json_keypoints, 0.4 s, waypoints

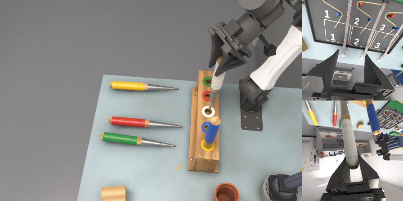R 225 -189 1135, 65 40 -65, -53 85 0, 25. L 399 297 926, 6 2 -100, 0 100 2, 75. Camera 320 307 1795, 7 -51 -86, -99 -10 -2
{"right": {"points": [147.1, -236.6, 1213.0, 236.7, -207.9, 1135.2, 212.7, -169.3, 1135.0]}, "left": {"points": [392.5, 294.3, 1046.0, 399.5, 344.8, 927.4, 399.5, 249.8, 925.1]}}

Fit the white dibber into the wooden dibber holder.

{"right": {"points": [149.0, -235.4, 1210.4, 235.8, -199.2, 1133.7, 216.2, -169.6, 1133.7]}, "left": {"points": [392.5, 294.2, 1046.1, 399.5, 344.7, 927.5, 399.5, 249.7, 925.1]}}
